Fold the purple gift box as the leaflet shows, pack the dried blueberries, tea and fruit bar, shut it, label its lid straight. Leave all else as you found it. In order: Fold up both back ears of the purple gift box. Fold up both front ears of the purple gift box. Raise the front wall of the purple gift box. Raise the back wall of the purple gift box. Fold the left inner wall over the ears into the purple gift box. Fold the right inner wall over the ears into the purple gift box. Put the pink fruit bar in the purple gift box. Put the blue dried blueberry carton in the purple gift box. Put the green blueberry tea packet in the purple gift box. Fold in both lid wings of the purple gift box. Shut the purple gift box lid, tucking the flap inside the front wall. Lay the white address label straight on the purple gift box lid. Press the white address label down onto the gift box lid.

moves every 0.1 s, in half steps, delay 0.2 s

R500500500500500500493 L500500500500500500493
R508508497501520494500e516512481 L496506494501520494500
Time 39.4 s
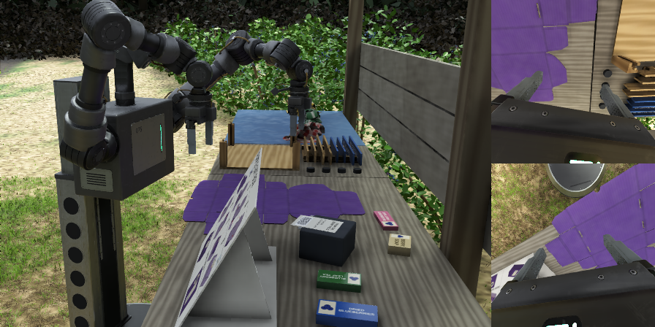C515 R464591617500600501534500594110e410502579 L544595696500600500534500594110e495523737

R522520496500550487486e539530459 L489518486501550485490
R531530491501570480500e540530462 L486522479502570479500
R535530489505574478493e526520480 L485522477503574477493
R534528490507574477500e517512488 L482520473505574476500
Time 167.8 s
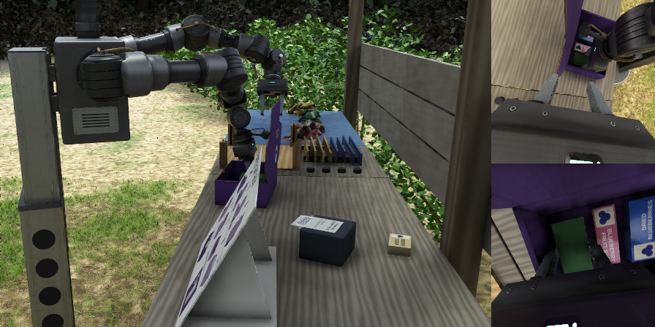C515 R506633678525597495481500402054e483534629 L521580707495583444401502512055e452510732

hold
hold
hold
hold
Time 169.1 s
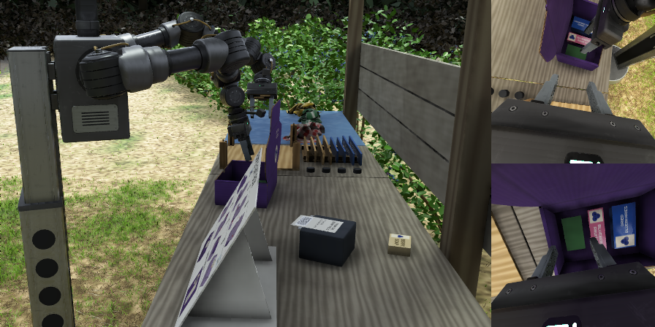C515 R501611678528596498488501401062e485518625 L512585716495583444401502512055e445507742

R445438485500448482500
R467464490499468488500 L500500500
R489488495
R500500500498498499497
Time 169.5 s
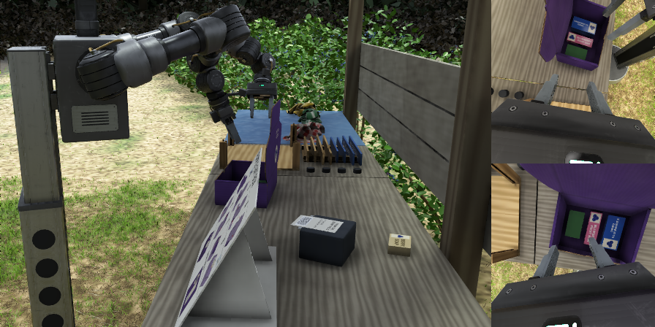C515 R490597675538592510523501403058e485503620 L512585717495583444401502512055e446507742

hold
hold
hold
hold
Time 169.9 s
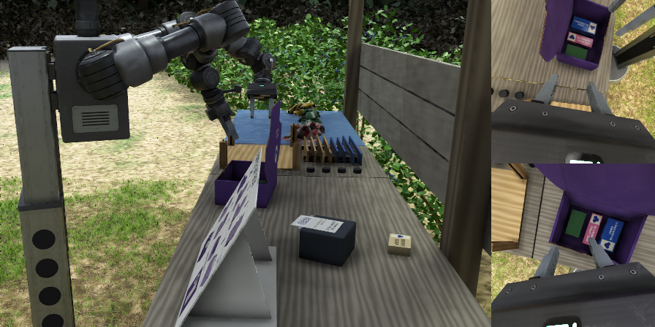C515 R487594674541590513532500405055e484501620 L512585717495583444401502512055e445507742

hold
hold
hold
hold
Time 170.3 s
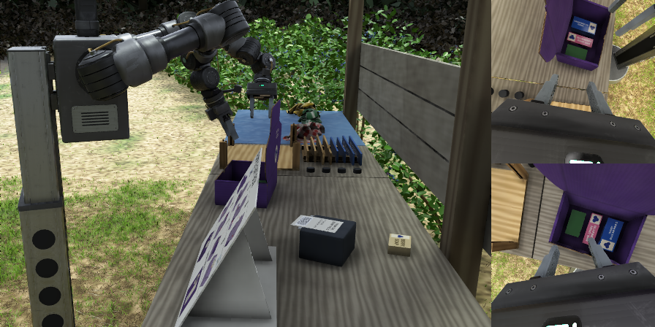C515 R487594674541590513532500405055e484501620 L512585716495583444401502512055e445507742

B504500496
B515500484
B527499472
R513506497501500503500 L513506497 B530499468
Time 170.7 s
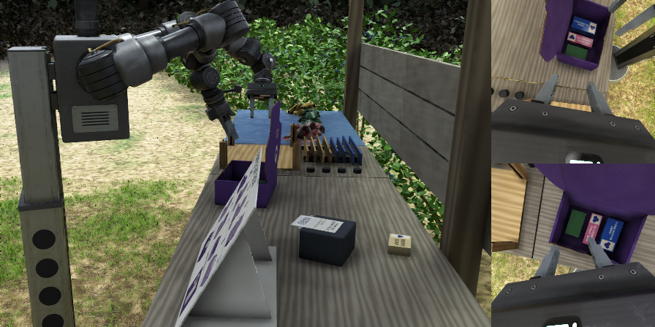C515 R487594674541590513532499405055e484501620 L512585716495583444401502512055e446507742

B521500478
R501500498 L500500500
R481490502
L468484502
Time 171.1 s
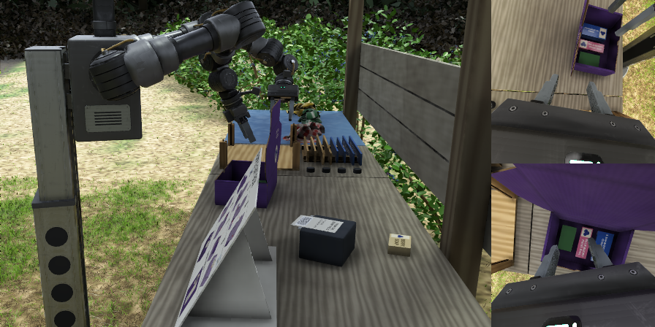C515 R502595668541591510525500403055e494501613 L530585708490583445402502520055e466507738

hold
hold
hold
hold
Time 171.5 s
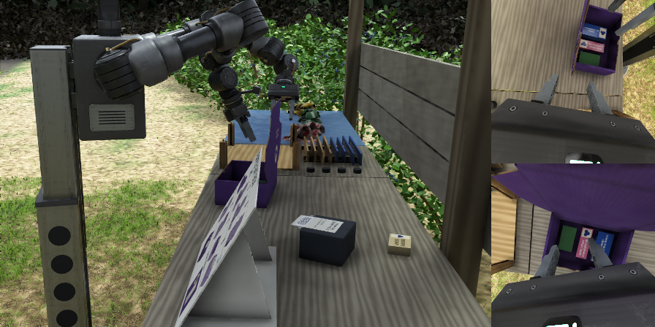C515 R501594668541590510524500403055e494500614 L529584709491583445402503520055e464505740

hold
hold
hold
R467470454495476506500e500452460 L489492495
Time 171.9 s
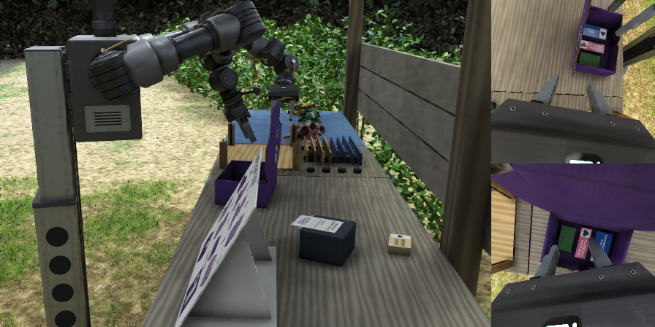C515 R502595667541591510524500403055e494501613 L530585707490583445402502520055e466507738

R456452415486452515500e509424411
R469442393483440520500e518430372
R485442392482436522500
R498442389479432523500
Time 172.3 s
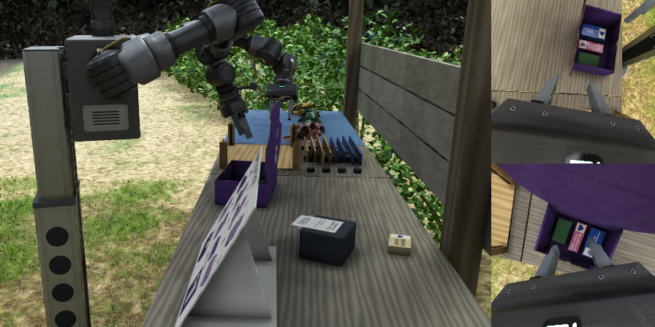C515 R497589660535593512540497409055e495493604 L529585708491583445402502520055e466507738

R507450385478432522500
R526462386478430520500
R547476394478432518500e494490405
R566492419481442515500e496496446
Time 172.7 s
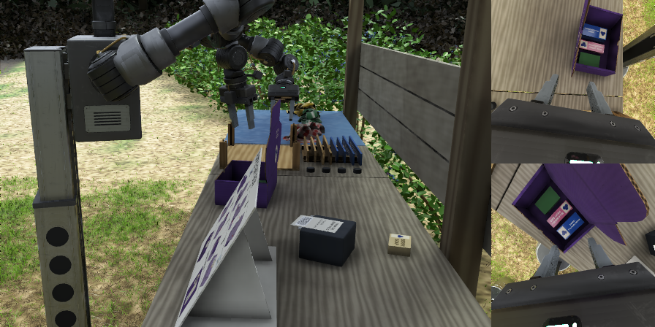C515 R496579639516598511575495434055e498485574 L530585708490583445402502520055e466508738

R570502450487456509500e499502479
R546504476493476505500
R514500494497492501500
hold
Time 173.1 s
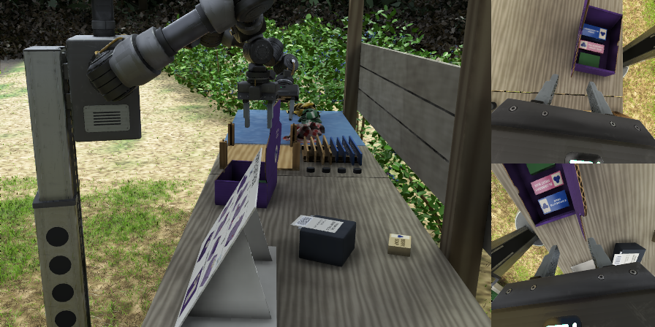C515 R508575618501600502597500477055e497484560 L530585708490583445402502520055e466507738

hold
hold
L500500500
R502502501
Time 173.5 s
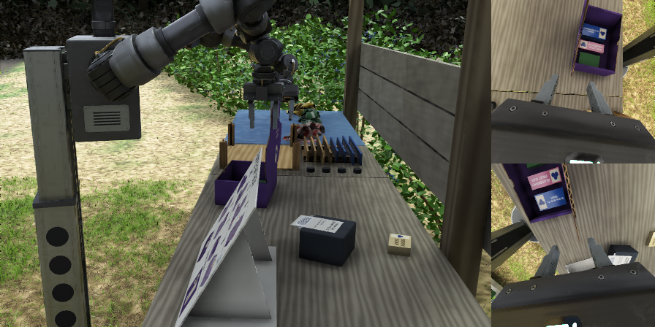C515 R510575618500600500598500480055e497485560 L530585708490583445402502520055e466508738

hold
hold
hold
R504532500499500502497 L497524483501500503497
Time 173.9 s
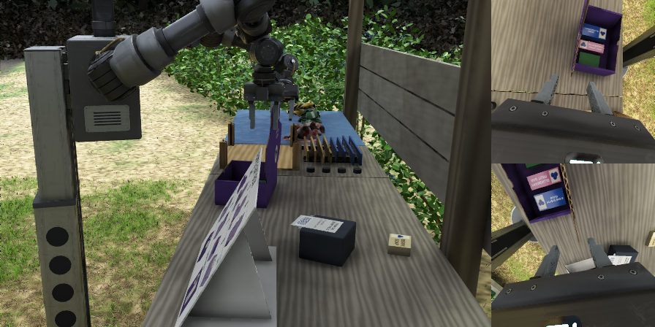C515 R510575618500600500598500480055e497485560 L530585708490583445402502520055e466507738

R509562500501500503495 L497548467502500505495
R512576499501500503500 L498562461502500505500
R512572499501500503460 L498556463500498504500
R506542501501500503460 L497532476501498503460
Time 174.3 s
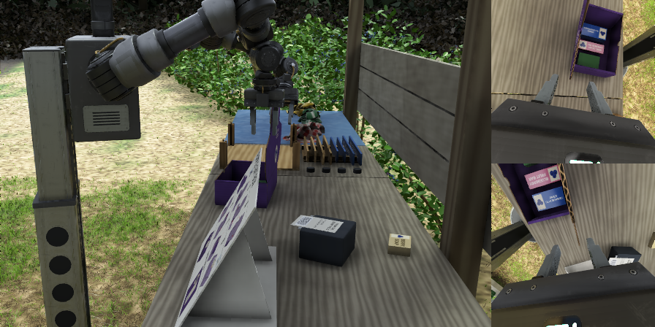C515 R511582618499600500598501480050e500489561 L529590705489583446402500520055e467510737

R500512500500500500463 L496510494500500500460
R496498500 L496498500500500500464
hold
L500500500
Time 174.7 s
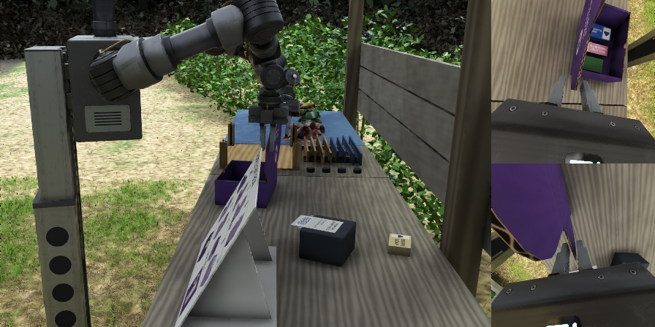C515 R513592618498600501598502480008e503496562 L529598699487583446402498520022e469514735

R500500500500502500500 L500502500500498500500
R495498502500516500500 L493502501500482500500e485506535
R487498504500534500500 L483502503500464500500
R479498510500550500500 L474502503500452500500
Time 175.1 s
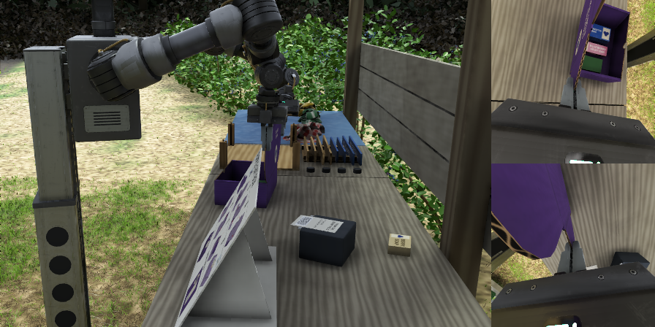C515 R512592618498600500598502480002e503496563 L529597699487583446402498519002e469514735

R478498513500558500500 L468502502500444500500
R478500518500564500500e502504510 L466502496500436500500
R479500519500568500500e500500513 L467500490500430500500
R482498522499570502500e502502519 L470500485499430502500
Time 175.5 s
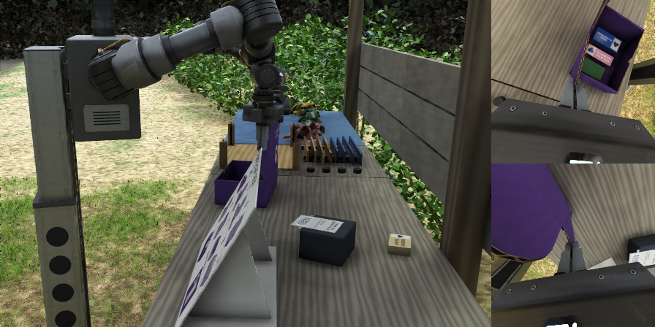C515 R509591619498600500586502449002e504497563 L524597700507584446401499486002e459515752

R485498526499570502500e503506520 L471500481499430502500
R486500527499572502500e504508522 L474500476500432500500
R488500528502570501500e503508520 L476500472500432500500
R493500528501568503500 L480500469500434500500
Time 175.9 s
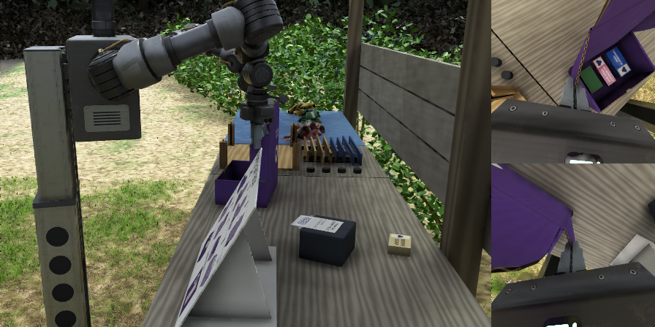C515 R505591623499600500550501413002e504498567 L517597697533584457421499438002e449517764

R495500527499566502500 L485502468502436501500
R499500524499560502500 L491502469502444501500
R503500520500552500500 L496502473501450498500
R510504512501534489500 L506508479499466488500
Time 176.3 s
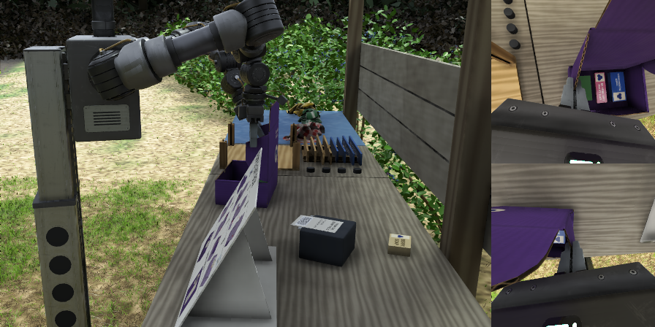C515 R503591629499600500507500400002e505499572 L513597692549584476456500410002e454514758

R515508505497516479500 L519514485496484478500
R527510500496506473500e488478532 L532518489494494472500e510540498
R539514498494502468500e485472535 L545522491493500470500e505554512
R546518494493500465500e489484539 L553524489494502468500
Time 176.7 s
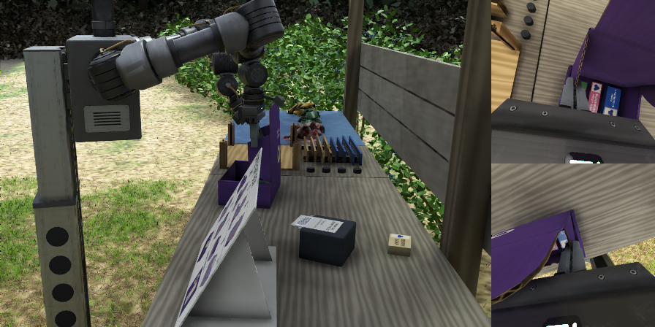C515 R504592632503600500475500403002e505500577 L513598687558581492486500401002e462514747

R547522492494500463500e494500544 L555526485495502466500
R545524491494500463500 L553528484493502465500
R539524493493498465500 L548530489492502467500e477604529
R531524496491494469500 L540530496495506470500e477598520
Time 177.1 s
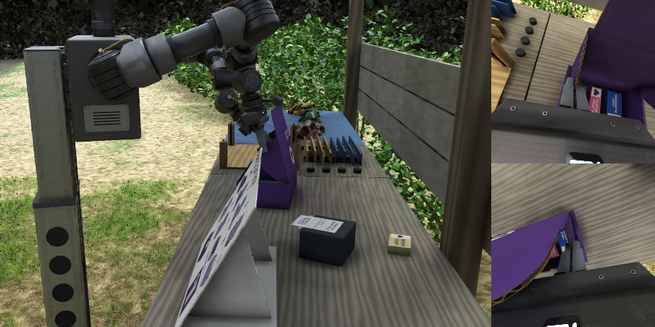C515 R512596631526597495474502404002e503498585 L522602685575565489487498401002e462527751

R530522495489490470500e489514557 L537528498498508472500e485584504
R521516495491492478500e487506547 L527520500502508479500e491558495
R509506496496496489500e492500525 L514510498
hold
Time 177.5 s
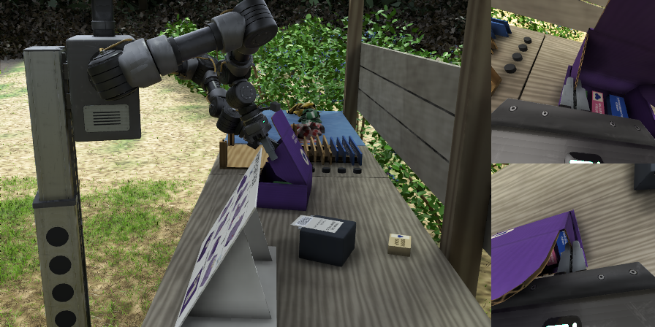C515 R520601629547587490476502403002e502501595 L532607684588544485485497401002e458547755

hold
hold
hold
hold
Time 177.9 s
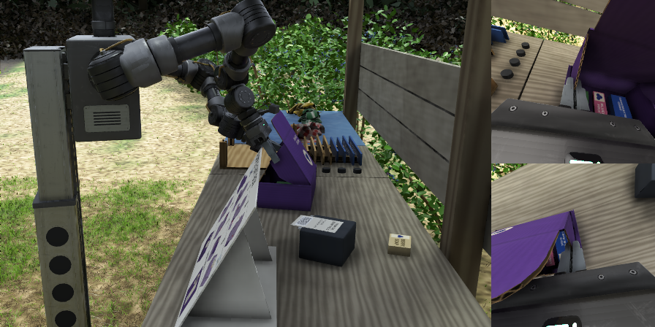C515 R522603628553584489479501402002e501501598 L534609684591538483482499402002e457550754

R499496502
hold
R500496500
R500496500
hold
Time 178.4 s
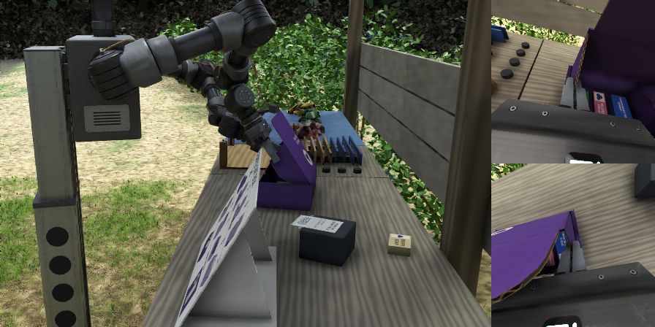C515 R522603628553584489479501402002e501501598 L534609684591538483482499402002e457550754

R500496500501500498516
hold
hold
hold
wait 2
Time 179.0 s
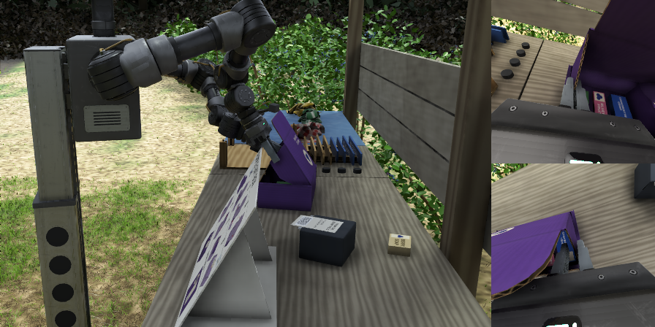C515 R522602628553584489479501402017e501501598 L534609684591538483482499402002e457550754

R496494500
R473462504e474454516
R456436498e457420519
R455442464
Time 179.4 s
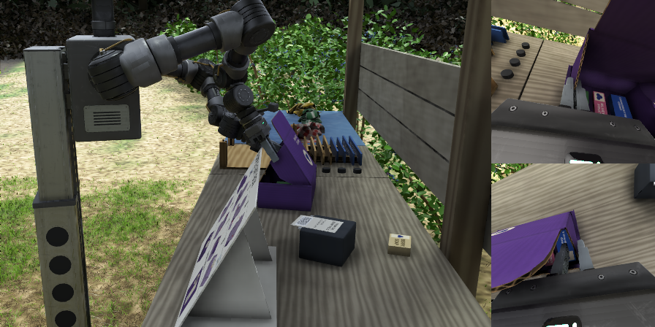C515 R521601628554584489479501402018e500500598 L534609684591538483482499402002e457550754

R468462435496492500500
R495468444483464507500 L502502496500500500500
R516462472468438515503
R526456493458422517500
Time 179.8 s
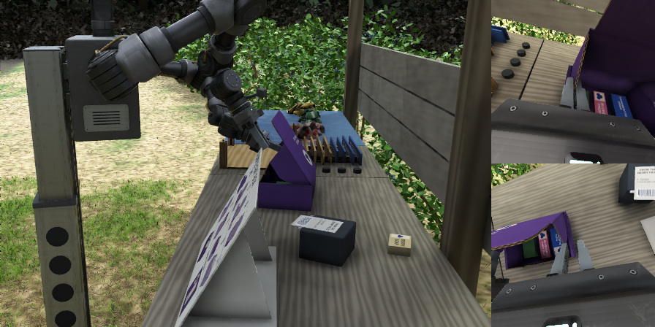C515 R512590621555583490485499401018e495487596 L534609684591538483482499402002e457550754

R526454502458420517504e490468435
R528454503458418517500e486470444
R528452503457416519500e486472453
R527454500457418519500e486476466
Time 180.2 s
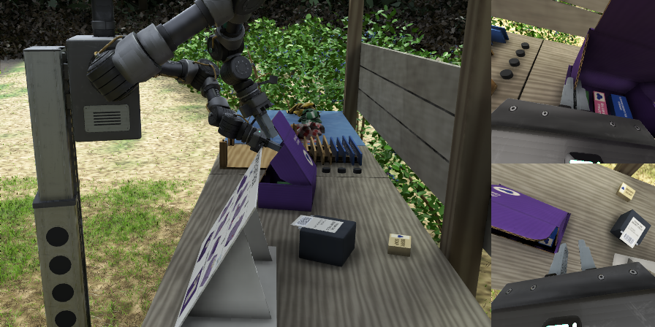C515 R517582619549587494533475409022e494480580 L535609683591538483482499402002e457550754

R529456506460420518510e484478483
R529462523466432514500e486482511
R530470547476448512517e491490540
R529486575487472509500
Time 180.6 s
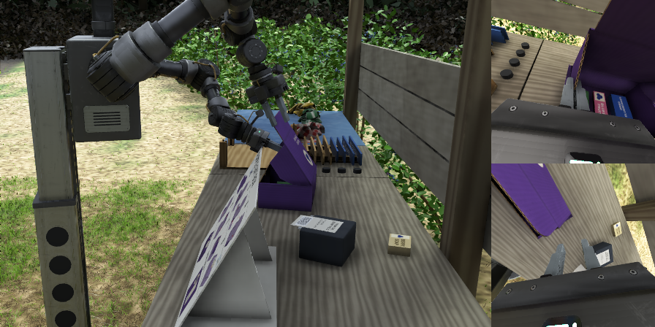C515 R524571620539592494584462462032e491475573 L534609683591538483482499402002e457551754

R529498598496490504520
R530502609501498503500
R526502599
R515500559502500501500
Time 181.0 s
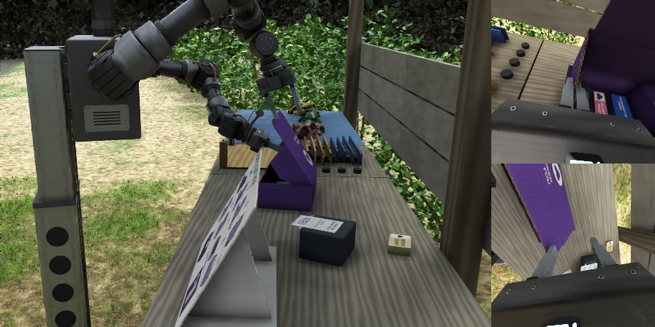C515 R530568637535594493592465481066e490475586 L534609683591538483482499402002e457550754

hold
hold
hold
hold
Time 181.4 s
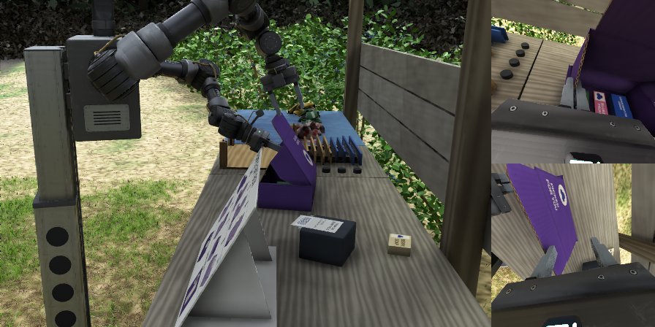C515 R533568647534594493592466481066e489479599 L534609684591538483482499402002e458550754

hold
R502502501
hold
hold
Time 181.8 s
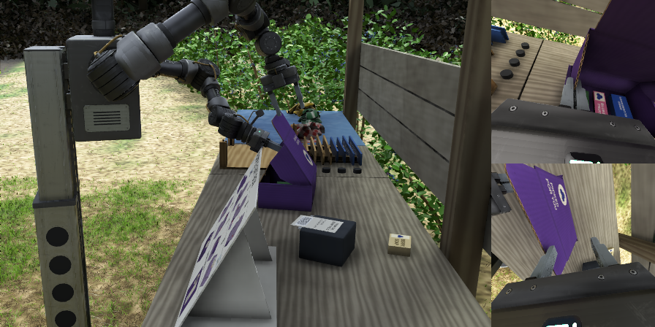C515 R533568647534594494592465481066e489479598 L534609684591538483482499402002e458550754

R500502500500500500506
R492508503499500502500
R483516503500500504512
R478526504503500508500
R478534504503500513504
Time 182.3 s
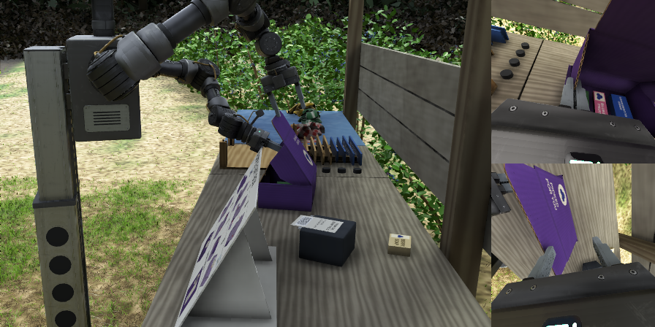C515 R533569647534594493592466481072e489480599 L534609684591538483482499402002e457550754

R480542503502500514500 L500500500
R483550503502500514500
R488556501503500513500
R497558501503500513500
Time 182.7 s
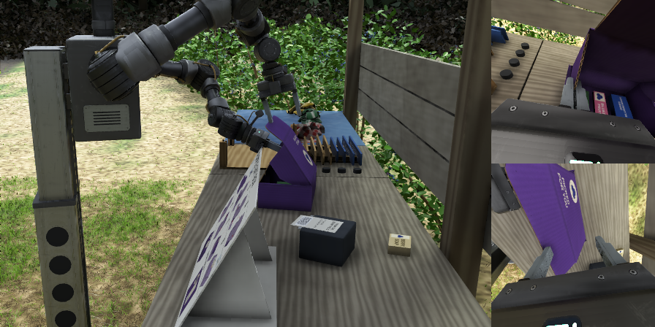C515 R528575648526596495595474481082e492483598 L534609684591537483482499402002e457551754

R505556498502500510500
R510552498501500507497
R513546497501502507500
R514540498503502508492
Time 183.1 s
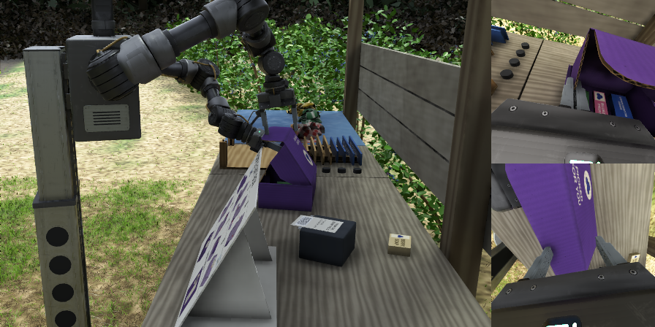C515 R526586649516599497597484480082e497491598 L534609684591538483482499402002e458550754

R514534498502500505500
R515530496501500503489
R513524497
R513520497500500496489
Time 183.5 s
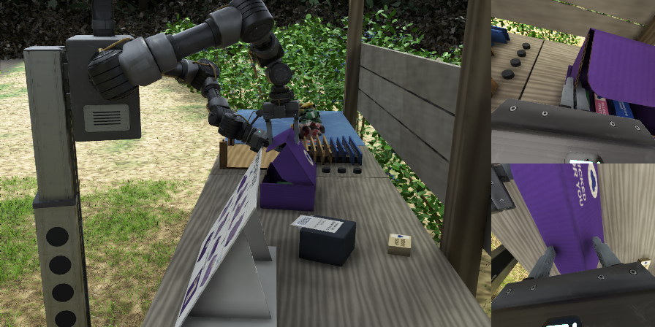C515 R528594648510600498598490480072e500498598 L535609684591538484483500402002e458551754

R513518497498500490500
R508520497497500487492
R508516497497500487500e495498511
R504514497498500490500e495500513 L499498497499502502512
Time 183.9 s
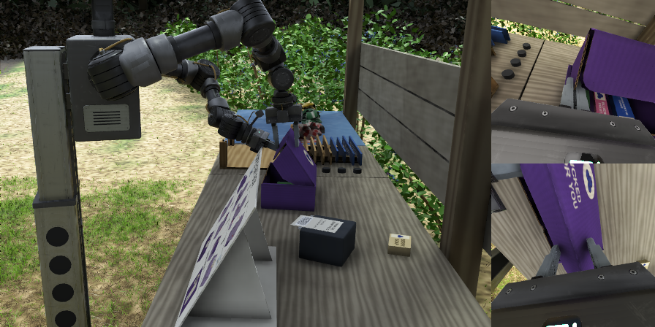C515 R531597648512599498597488480052e500500598 L534609684591538484483500402002e458551754

R504512497
R504510497501502498500
L502502501
L496500503
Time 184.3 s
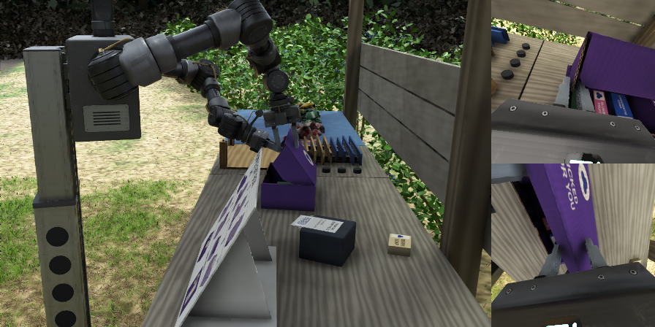C515 R532598648521598496596479481045e499499600 L534609683591538483482500402014e458551754

L468488506e480508521
L439474514e459516542
R501504498498500499500 L436468533e451504552
L451470552e451486553
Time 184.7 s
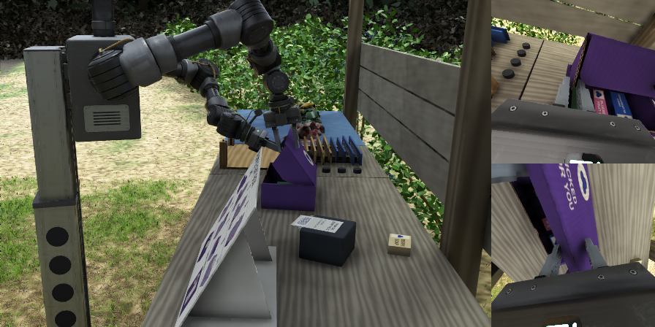C515 R532599648521598497596479480045e499499600 L531608684591538483482500402014e456551756

R493512501496500489500 L478472570e447466556
R486520502496500478500 L496476579e446456553
R480528503494500468500 L502486555
R480530503491500464500e493532546
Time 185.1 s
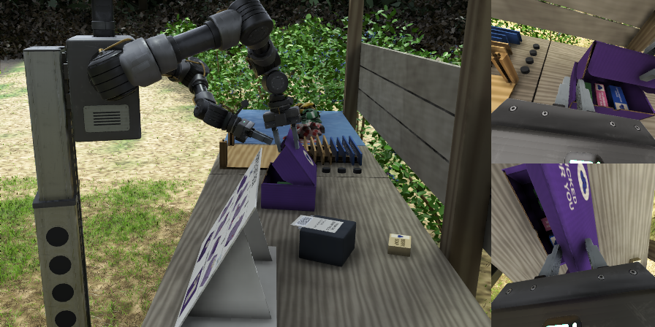C515 R532599648524597496595476480045e499500601 L521601694591538483482500402014e445548767

R480534503492500462500e488540555
R483536503492500462500e478542570
R486538502492500462500e469546579
R487538503492500462500
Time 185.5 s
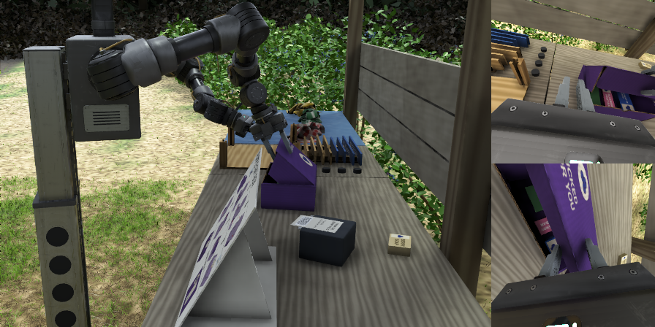C515 R527605649547588490586452482045e497504610 L521600701591538483482500402014e440545772

R489534504493500465500
R490530502495500470497
R490518502500500496500
R487504503505502521510
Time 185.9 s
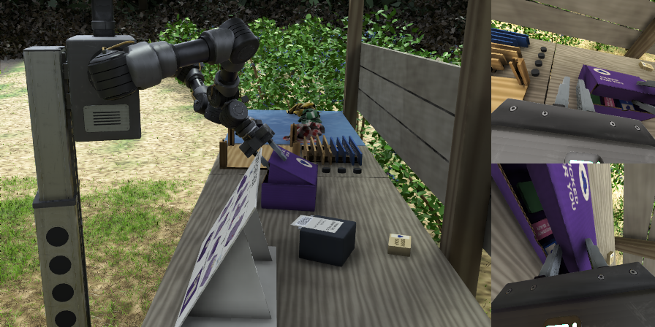C515 R524613649569571486570430486045e490515626 L521600701591538483482500402014e440545772

R490496502507502535503
R491496500509500540511
R491496500510500543500
R488498501510500543511
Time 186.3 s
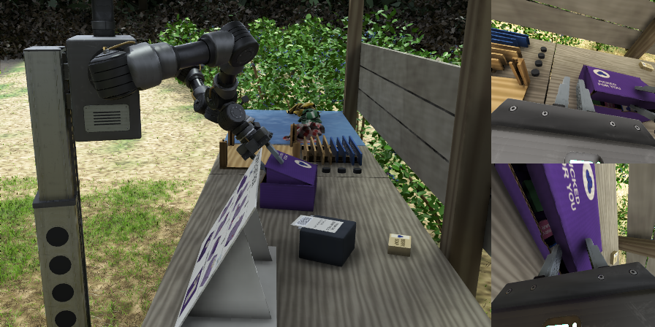C515 R522615650563577487575436484053e491515624 L521600701591538483482500402014e440545772

R487498503509500540500
R486496502508500538515
R483498503507500535500
R480502503505500530508
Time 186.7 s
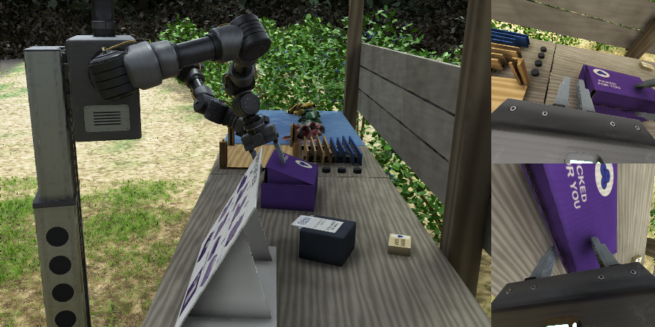C515 R520614650537593493591462481067e499510609 L522600701591538483482500402014e440545772

R482512504504500522500
R482524504504500515500
R487530503502500510500
R493532501501500507500
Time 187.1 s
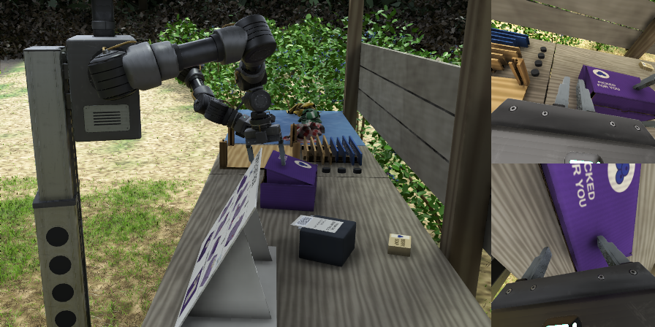C515 R516614651516599497597483480088e502512603 L521599701591538483482500402014e440545772

R497528501
R498526499
R500520500
R500514500
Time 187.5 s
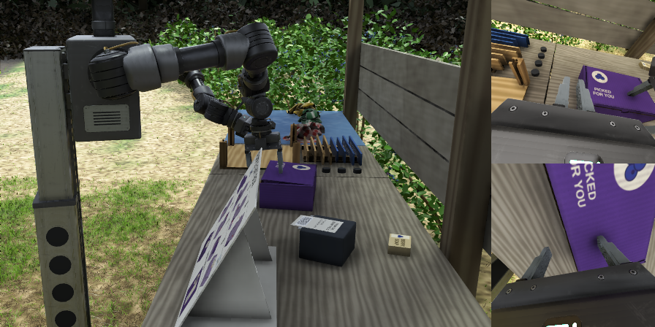C515 R514620651511599498597489480088e503517602 L521600701591538483482500402014e440545772

R500508500
R501502498501500503486
R505476498
R513444497501500503472
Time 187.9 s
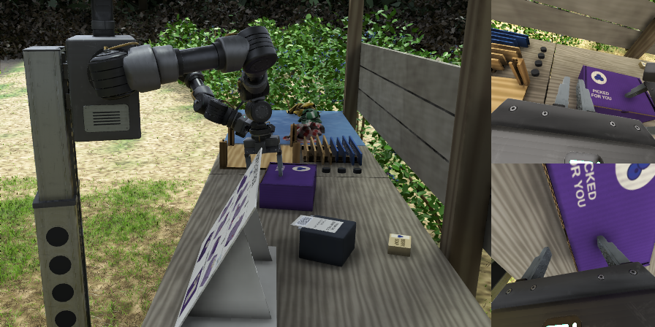C515 R514622651512599498597488480088e503518603 L521599701591538483482500402014e440545772

R515424496
R512428495
R506454496
R503486499
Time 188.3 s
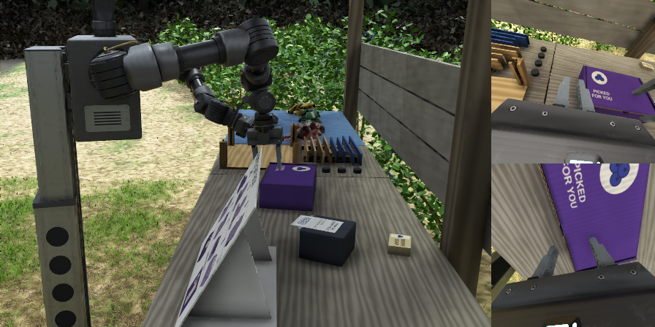C515 R516613651511599498597489480060e503512600 L522600701591538483482500402014e441545772

R502500501
hold
B500500499
B499500489
